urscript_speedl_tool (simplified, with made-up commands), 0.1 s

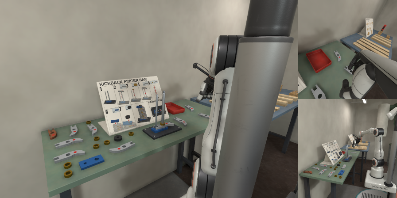R 323 318 975, -32 94 13, 55 7 83, 25, tips 24 34 155, 23 99 156, 9 62 105, -14 57 94, -30 56 85. Base. Camera 451, 1 30 95, 100 -2 0

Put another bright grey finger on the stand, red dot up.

speedl(in_tool([-0.116, 0.187, 0.127, -0.21, 0.06, 0.60]), a=5)
rq_move(208)
set_thumb([0.000, 0.000, 0.000])
set_index([0.000, 0.000, 0.000])
set_middle([0.000, 0.000, 0.000])
set_ring([0.000, 0.000, 0.000])
set_little([0.000, 0.000, 0.000])
set_base([0.000, 0.000, 0.00])
